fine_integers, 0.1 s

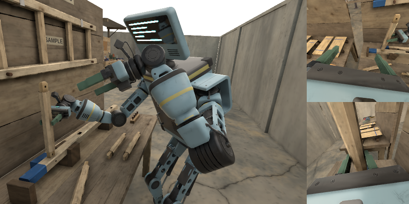R 679 -122 288, 48 86 -17, 87 -49 0, 40. L 551 218 506, 80 -37 -46, -55 -77 -33, 110. Base. Camera 662 749 620, -51 -82 -27, -85 52 6
67867,-12160,28798,-17234,-10141,-14593,3986,55147,21782,50605,24474,-10551,16126,11000,0,0,0

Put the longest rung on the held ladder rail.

67866,-12160,28197,-17226,-10135,-14608,38,55132,21783,50615,24472,-10550,16129,11000,-25,-6,1
